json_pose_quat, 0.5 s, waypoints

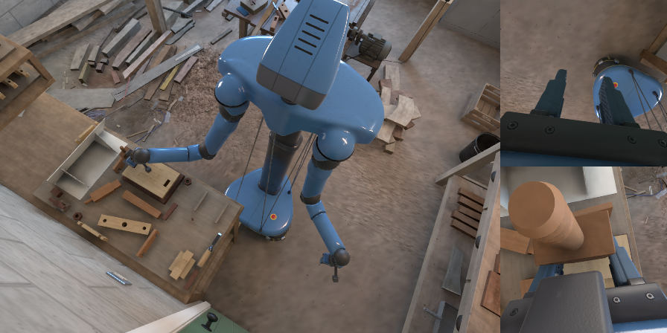R 387 -678 994, 0 -64 -77, -100 0 -1, 60. L 320 501 875, 1 0 -100, 24 -97 0, 45. Base. Camera 675 148 2443, -37 -15 -92, -49 87 5
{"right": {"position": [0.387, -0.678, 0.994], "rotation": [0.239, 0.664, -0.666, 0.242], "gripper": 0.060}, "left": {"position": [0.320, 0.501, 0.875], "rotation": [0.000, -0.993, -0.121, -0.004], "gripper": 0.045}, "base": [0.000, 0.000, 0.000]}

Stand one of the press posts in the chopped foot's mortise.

{"right": {"position": [0.386, -0.677, 0.984], "rotation": [0.238, 0.663, -0.667, 0.244], "gripper": 0.050}}
